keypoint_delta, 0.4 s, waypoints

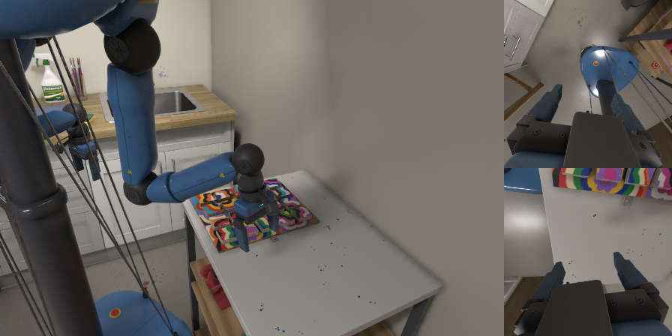R 45 580 663, 17 98 -4, 75 -10 66, 94. L -573 637 1043, 0 100 0, 83 0 -56, 94. Base. Camera 1571, 2 49 87, 100 -5 0

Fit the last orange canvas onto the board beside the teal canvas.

done
